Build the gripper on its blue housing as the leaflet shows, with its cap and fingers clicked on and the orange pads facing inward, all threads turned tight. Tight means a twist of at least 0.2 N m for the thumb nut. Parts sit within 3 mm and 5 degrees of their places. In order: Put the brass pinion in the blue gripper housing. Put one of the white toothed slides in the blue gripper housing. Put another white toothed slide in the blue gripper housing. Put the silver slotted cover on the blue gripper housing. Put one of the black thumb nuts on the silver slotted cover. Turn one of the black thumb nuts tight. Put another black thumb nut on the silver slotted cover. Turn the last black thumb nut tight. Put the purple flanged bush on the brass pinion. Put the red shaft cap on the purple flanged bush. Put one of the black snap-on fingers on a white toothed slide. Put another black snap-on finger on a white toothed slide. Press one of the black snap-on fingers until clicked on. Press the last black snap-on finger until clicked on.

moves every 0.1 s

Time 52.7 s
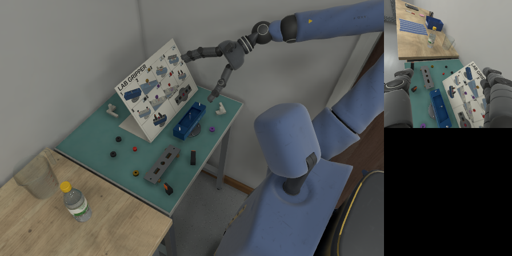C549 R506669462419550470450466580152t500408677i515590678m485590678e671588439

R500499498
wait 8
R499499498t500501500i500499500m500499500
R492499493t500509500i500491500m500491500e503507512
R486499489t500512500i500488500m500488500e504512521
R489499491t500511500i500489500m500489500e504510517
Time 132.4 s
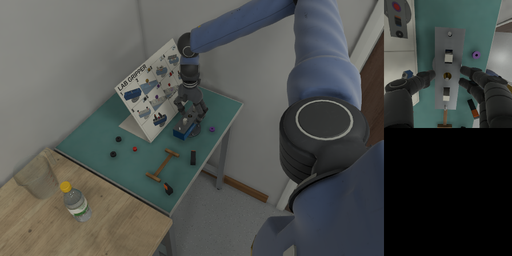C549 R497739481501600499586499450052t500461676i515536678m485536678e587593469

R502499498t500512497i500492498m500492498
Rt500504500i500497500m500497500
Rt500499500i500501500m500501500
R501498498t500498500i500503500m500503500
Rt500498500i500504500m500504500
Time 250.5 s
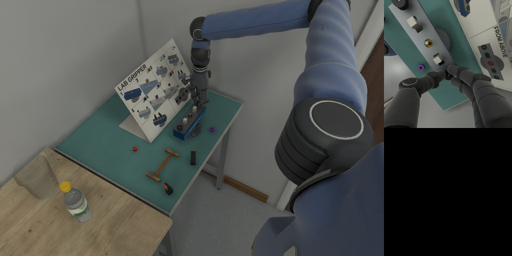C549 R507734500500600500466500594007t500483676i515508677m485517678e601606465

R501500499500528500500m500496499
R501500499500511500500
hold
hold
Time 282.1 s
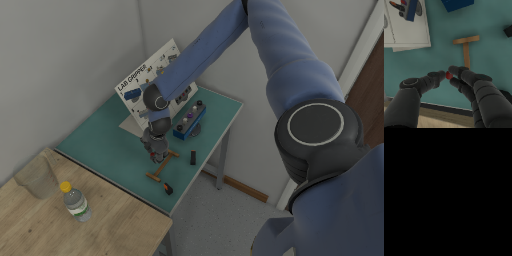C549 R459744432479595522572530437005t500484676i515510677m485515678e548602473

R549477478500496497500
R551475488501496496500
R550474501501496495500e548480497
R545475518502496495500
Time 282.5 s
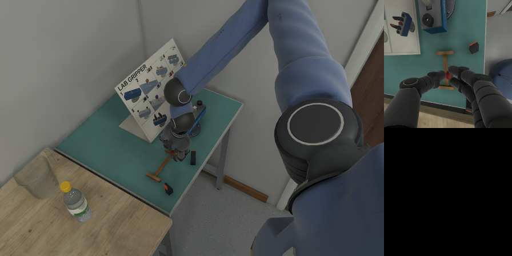C549 R482732429482596523577528443005t500484676i515509677m485515678e564594473

R537477534503496495500
R528481545503496496500
R519485551502496497500e544484490
R512489554500496496500t500503499i500499500e536489491
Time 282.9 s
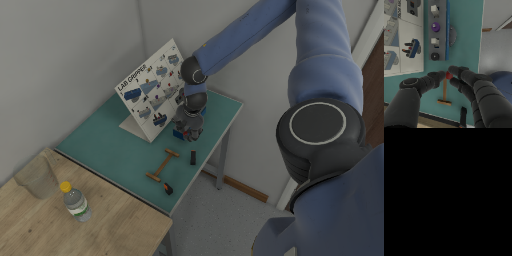C549 R493725449486596525582525449005t500484676i515509677m485515678e586585469

R506493555497497495500e525492493
R503497553491497493500e509496497
R501500549485498491500t500504499i500498499e497501501
R499504540484498492500t500503499e487505504
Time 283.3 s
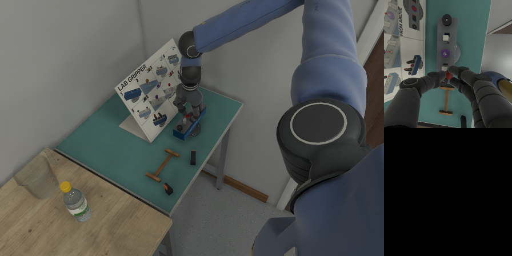C549 R494725471496600508586508450005t500484676i515510677m485515678e591583467

R500511529488499494500t500504499
R501509518494499497500t500502499i500499500
R501504506
hold
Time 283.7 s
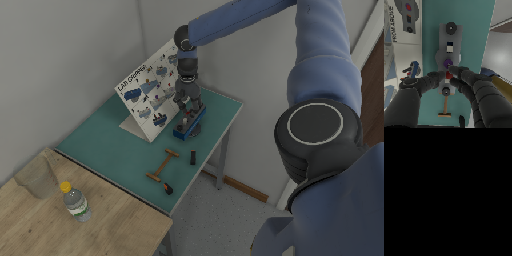C549 R495729478500600499587500451006t500484676i515510677m485514678e587584469

Rt500503499
hold
hold
hold
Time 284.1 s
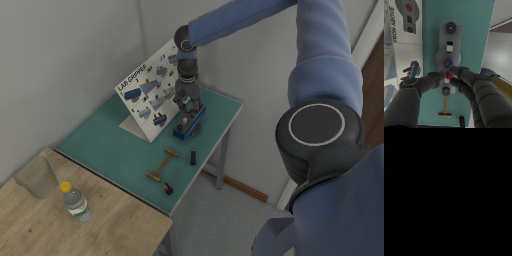C549 R495729477500600500587500451006t500484676i515510678m485514678e586584469

hold
hold
hold
R503499504
R505500509500501500500
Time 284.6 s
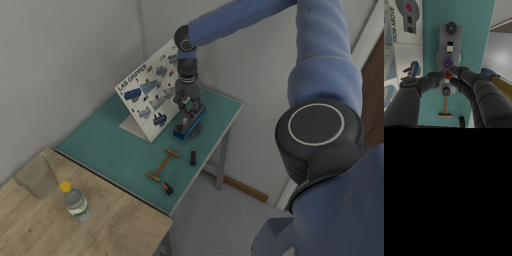C549 R494729477500600500587500451006t500484676i515510678m485514678e587584469

R505501511
R504501509
R503502505
R502503500
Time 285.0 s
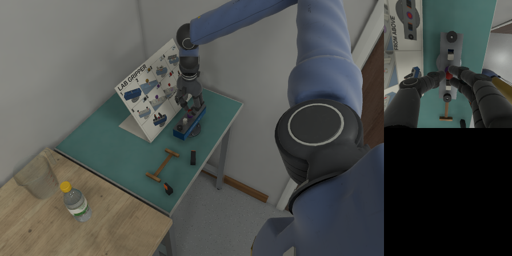C549 R496730482500600500587500450006t500484676i515510678m485514678e587584469

R501503498
R501503498
hold
hold
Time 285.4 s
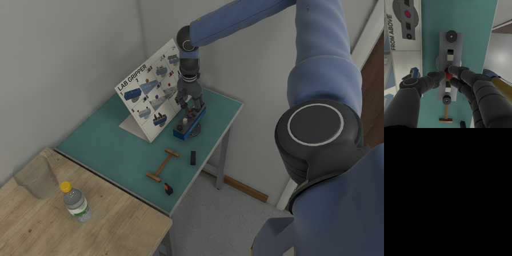C549 R496732482500600500587500450006t500484676i515510678m485514678e586584469

hold
Rt500506498i500497499m500494498
R501499499t500511496i500493497m500491496
R501502499t500513495i500492497m500489496
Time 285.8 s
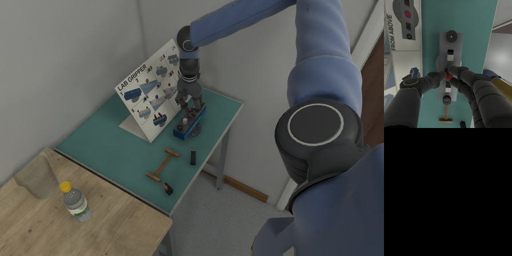C549 R496732482500600500587500450003t500485676i515508677m485514678e586584469

R501505499i500492497
R501507499t500512495i500495498m500488495
R501506498
Rt500514494i500495498m500486494
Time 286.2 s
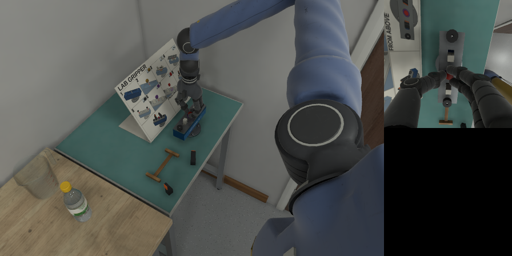C549 R496734482500600500587500450001t500485676i515505676m485513677e585585469

Rt500516493i500494498m500485494
Rt500518492i500493498m500484494
hold
Rm500484493
R501499498
R502495498
R502495498
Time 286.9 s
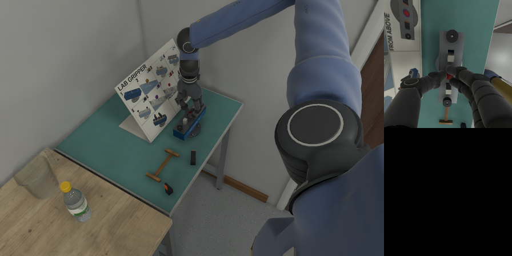C549 R496734482500600500587500450001t500486676i515504676m485513677e585584469

hold
R501496498
Ri500496498m500483493
Rt500513495i500498499m500487495
Rt500504498i500500499m500495498
Rt500499500i500502501m500501500
Rt500498500i500503501m500502500
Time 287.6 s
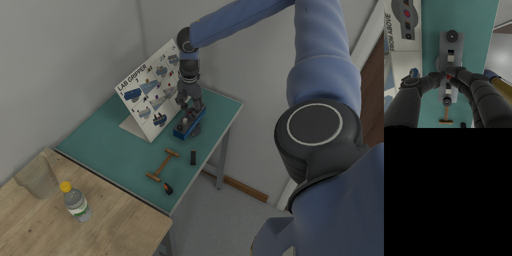C549 R496733482500600500587500450001t500485676i515502675m485515678e585584469

Rt500497499i500505501m500503499
Rt500496499i500507501m500504499
Rt500487500i500521502m500512500
Rt500487501i500522502m500512501
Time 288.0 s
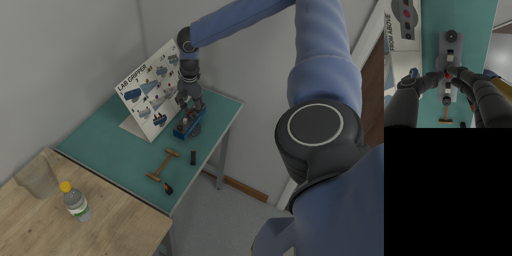C549 R496733482500600500587500450012t500479676i515509676m485520677e585584469

Rt500491501i500522502m500509501
Ri500511501
Rt500499500
hold
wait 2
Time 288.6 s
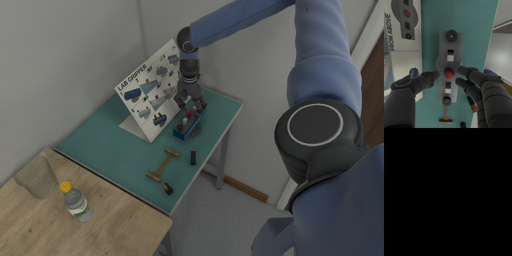C549 R496733482500600500587500450036t500470676i515529678m485528678e585584469

R501496498e500504501
R501487494502499501500e507502499
R502478488506497502500
R505478475513494504500
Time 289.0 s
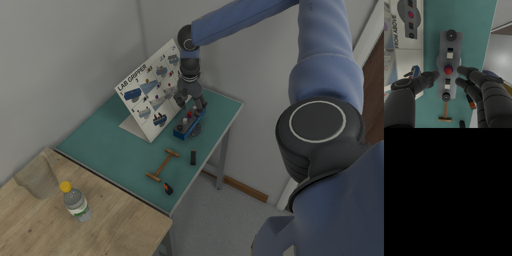C549 R497728480498600504588503452036t500470676i515529678m485528678e589583468

R505482461518492506500
R505490449517489506500e510495496
R504498443513486503500
R504505442506484499500e488504504
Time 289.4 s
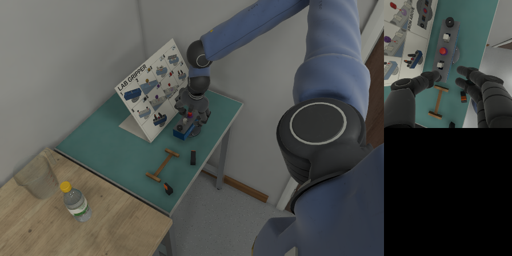C549 R498724464490596524592519466036t500470676i515529678m485528678e594580466

R504511443500484496500e482507506
R504517444495485495500e478510507
R504520448493486495500e478511506
R503520462495490497500
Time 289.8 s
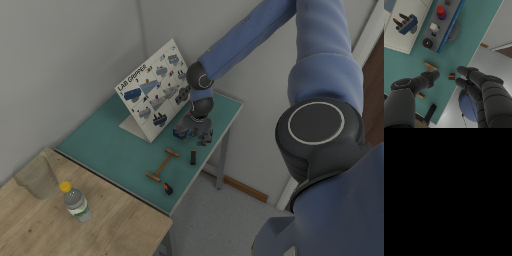C549 R500731438489597520599513490036t500470676i515529678m485528678e584584469

R502518476498495498500
R502511488
R501506493499499500500
hold
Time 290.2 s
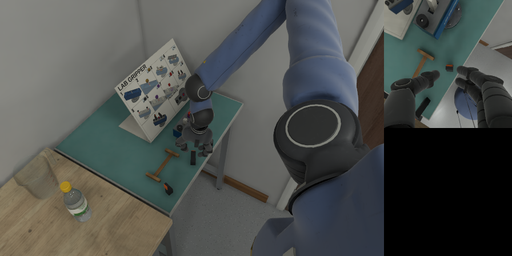C549 R501737431490598518599511495036t500470676i515529678m485528678e578587471

hold
hold
R500509502496500499500
R499520504493500497500
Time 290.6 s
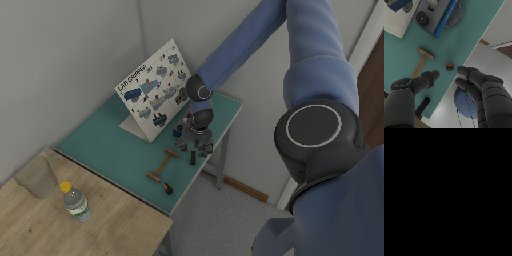C549 R501738431490598515599511495036t500470676i515529678m485528678e578587471

R499525504493499497500
R500524502495499498500
R500523500
R501522499
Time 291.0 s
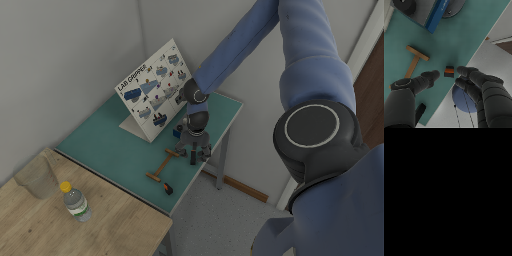C549 R500750433494599508600507495036t500470676i515529678m485528678e572590472

R501518499
R501514500
R501507499
hold
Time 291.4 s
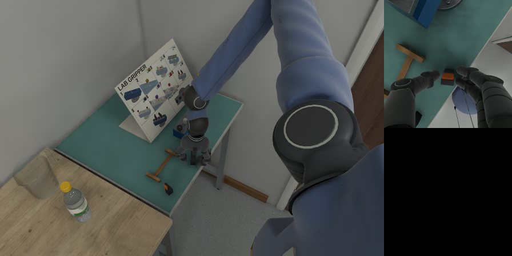C549 R500756433494599508600507495036t500470676i515529678m485528678e567592472

hold
Rt500504500i500496500m500495500
Rt500510500i500489500
Rt500510500m500495500
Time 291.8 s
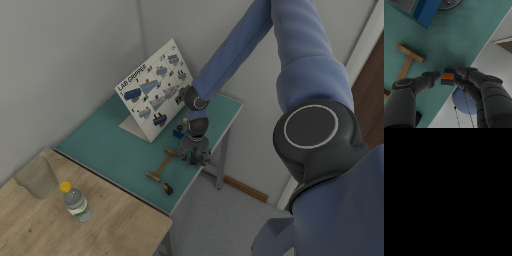C549 R500756433493599508600507495029t500474676i515526678m485525678e567592472

Rt500505500i500495500m500495500
Rt500503500i500497500m500495500
Rt500501500i500499500m500499500
Rt500504499i500496499m500498499
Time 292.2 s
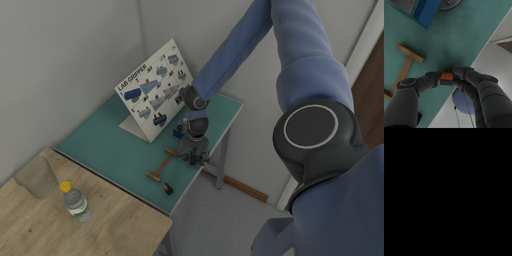C549 R500756433493599508600507495019t500479677i515520678m485521678e567592472

Rt500506498i500495498m500498498
hold
Rt500506498i500494498m500496499
hold
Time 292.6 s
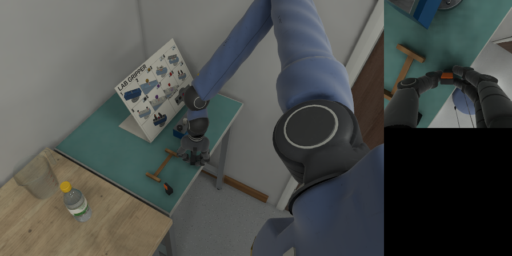C549 R500756433493599508600507495017t500480676i515519678m485521677e567592472

Rt500506498
hold
R501497499
R501487500501501500500e511497499
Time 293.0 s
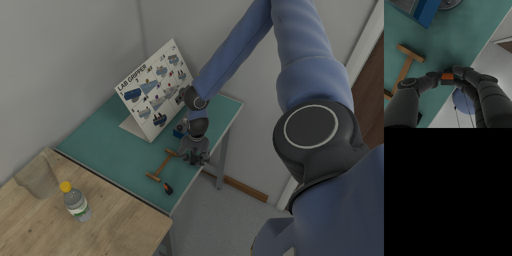C549 R500756433493599508600507495017t500480676i515519678m485521678e568592472

R500475502503503501500t500507498i500494498m500496499e518494498
R497463507507507504500e522490497
R496456514511510506500i500493498e527486495
R493454522510513507500t500507497m500495498e528487494
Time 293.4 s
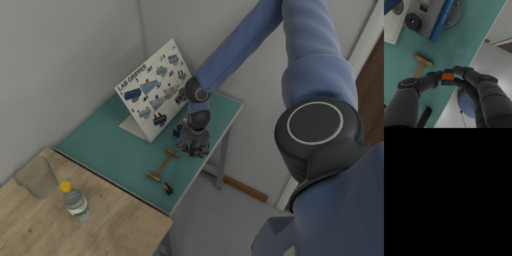C549 R499744435490598515599511489017t500481676i515519678m485521678e577588471

R490455530507515506500e527489494
R486459536502516505500
R485466540497515502500
R484477546491514497500
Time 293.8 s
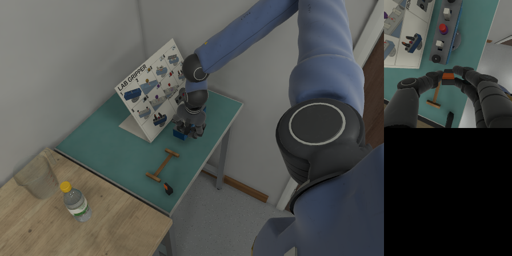C549 R493725452488596523592520466016t500481676i515519678m485521678e588583468

R483488546488513494500e494506502
R487504533490509495500
R492515518495505497500
R498511506499502498500
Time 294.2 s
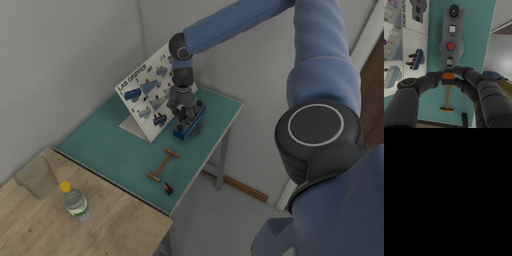C549 R488726467497599510587508452016t500481676i515519678m485521678e584585469

hold
R502498498
hold
hold
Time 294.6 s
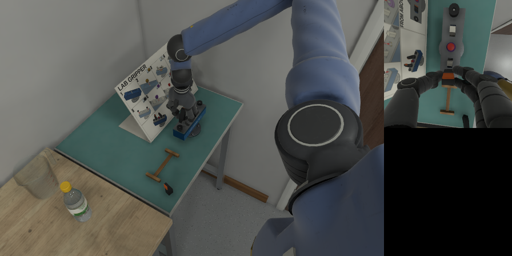C549 R488727467498599510587507451016t500481676i515519678m485521678e582586470

R500499500
R499499500
hold
hold
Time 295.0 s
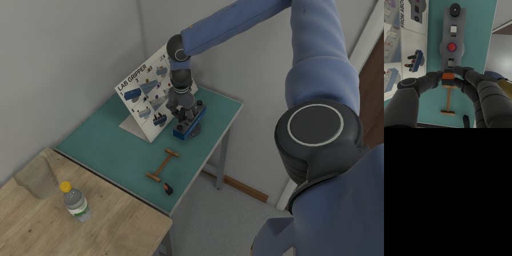C549 R488728467498599510587507451016t500481676i515519678m485521678e582586470

hold
hold
hold
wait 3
R505499506499504498500
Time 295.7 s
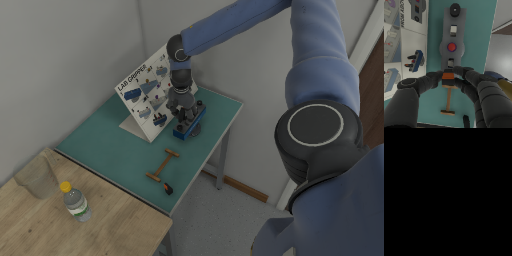C549 R488727467498599510587507451016t500481676i515519678m485521678e582586470

R508501512499507497500
R508502511500506497500
R506503507500504497500
R503504503
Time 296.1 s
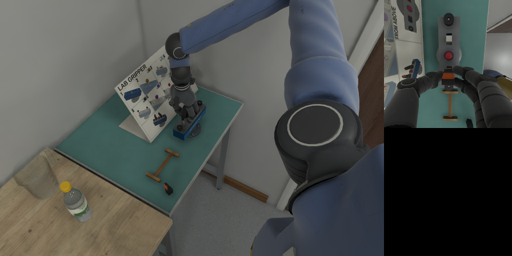C549 R491729472503600509583502444016t500481676i515519678m485521678e580586470

R501505500
Rt500507498i500492497m500496499
R501500498
hold
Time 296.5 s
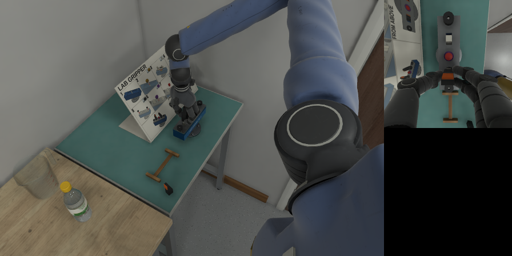C549 R491731472503600509583502444017t500481676i515519678m485521678e579587470

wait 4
R502497498
hold
hold
hold
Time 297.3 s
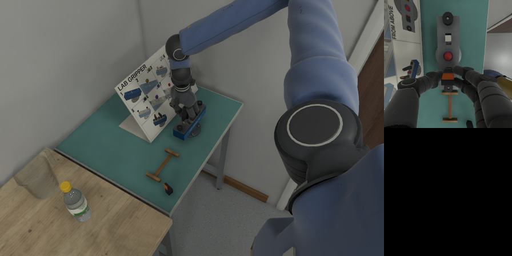C549 R491730472503600509583502444017t500481676i515519678m485521678e580586470

R500502499
R500505498
R500506498
R501505498
